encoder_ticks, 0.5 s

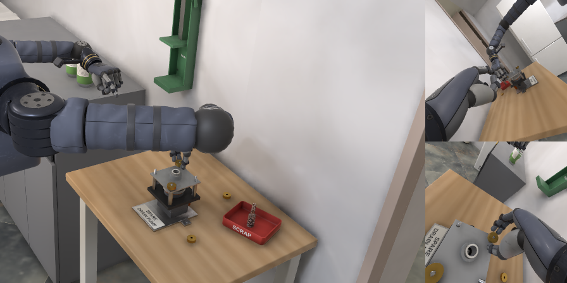R joints 94 38 -115 90 121 -37 -46, 541 -97 135, 0 0 -100, 19 98 0, 28, tips 15 26 124, 24 68 125, 6 68 125, -10 40 66, -21 40 59. L joints 41 57 -45 83 142 -72 -88, 501 222 201, 3 -64 -77, -3 77 -64, 0, tips 32 -78 95, 29 -109 121, 6 -40 64, -10 -38 59, -22 -37 55. Torso joints 792. Camera -303 -1082 958, 61 62 -50, 76 -64 12
3112,2478,738,3076,3420,1631,1530,28,15,26,124,24,68,125,6,68,125,-10,40,66,-21,40,59,2509,2698,1537,2989,3668,1233,1044,0,32,-78,95,29,-109,121,6,-40,64,-10,-38,59,-22,-37,55,792

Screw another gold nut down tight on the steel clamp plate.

3026,2308,862,2758,3542,1135,870,28,15,25,124,24,68,125,6,68,126,-10,40,65,-21,40,59,2511,2700,1538,2992,3668,1234,1047,0,33,-79,94,29,-110,122,6,-40,64,-10,-38,59,-21,-37,55,789
